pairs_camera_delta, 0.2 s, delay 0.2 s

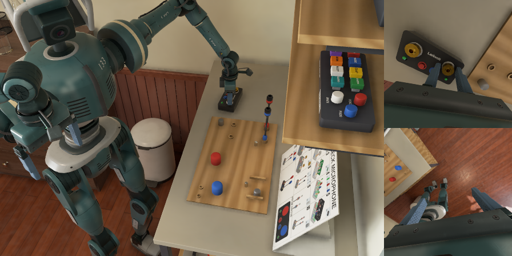R -303 63 850, 6 72 69, -59 58 -55, 110. L 170 -130 1706, 6 72 69, -6 70 -71, 37. Base. Camera 1152, -6 -72 -69

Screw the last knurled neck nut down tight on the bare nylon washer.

R: position x=+0 y=+0 z=+0 | L: position x=+1 y=-2 z=+0 rotation rx=-2.7 ry=-35.3 rz=-34.1 | base forward=+0 left=+0 turn_left=+0.0
